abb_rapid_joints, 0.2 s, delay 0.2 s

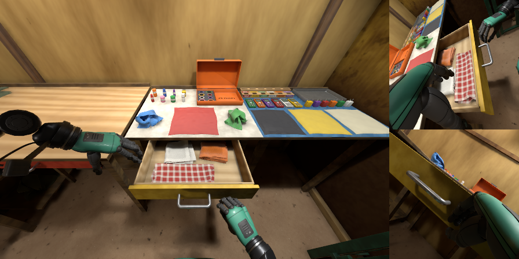R joints -32 35 -22 120 52 15 -40, 336 -102 699, 61 30 -74, 65 33 68, 9, tips 15 35 124, 21 59 126, 4 59 125, -13 60 122, -27 62 109. L joints 87 91 -81 126 113 -55 -42, 394 235 909, 1 -4 -100, -36 93 -5, 96, tips 15 12 123, 21 -104 125, 4 -107 126, -13 -107 122, -28 -104 102. Torso joints 206. Base. Head 0 32. Camera 165 0 1261, 75 0 -66, 0 -100 0
T_ROB_R: MoveAbsJ [-31.7,35.4,-22.1,120.1,52.1,14.8,-40.4], vmax, fine, tool0;
T_ROB_R: g_MoveTo 9.3;
T_ROB_R: Set_thumb [15.2,34.8,124.1];
T_ROB_R: Set_index [20.9,58.9,125.7];
T_ROB_R: Set_middle [4.3,59.4,125.5];
T_ROB_R: Set_ring [-12.6,60.0,121.6];
T_ROB_R: Set_little [-27.4,62.1,109.0];
T_ROB_L: MoveAbsJ [86.8,90.7,-81.0,126.4,113.0,-54.7,-41.5], vmax, fine, tool0;
T_ROB_L: g_MoveTo 96.0;
T_ROB_L: Set_thumb [14.7,12.3,122.7];
T_ROB_L: Set_index [21.2,-104.0,124.8];
T_ROB_L: Set_middle [4.1,-106.6,125.8];
T_ROB_L: Set_ring [-12.7,-107.0,121.6];
T_ROB_L: Set_little [-28.2,-104.2,102.3];
Set_torso [205.8];
Set_base [0.0,0.0,0.0];
Set_head [0.1,31.6];

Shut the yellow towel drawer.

T_ROB_R: MoveAbsJ [-30.0,34.9,-22.9,118.8,51.8,16.0,-39.7], vmax, fine, tool0;
T_ROB_R: g_MoveTo 9.9;
T_ROB_R: Set_thumb [15.1,34.9,124.1];
T_ROB_R: Set_index [20.8,59.0,125.7];
T_ROB_R: Set_middle [4.3,59.3,125.5];
T_ROB_R: Set_ring [-12.6,60.2,121.6];
T_ROB_R: Set_little [-27.0,62.4,109.0];
T_ROB_L: Set_thumb [14.7,12.7,123.4];
T_ROB_L: Set_index [21.2,-105.9,124.6];
T_ROB_L: Set_middle [4.1,-106.8,125.8];
T_ROB_L: Set_ring [-12.6,-107.0,121.6];
T_ROB_L: Set_little [-27.7,-104.5,101.9];
Set_base [0.0,0.1,0.0];
Set_head [0.0,31.7];
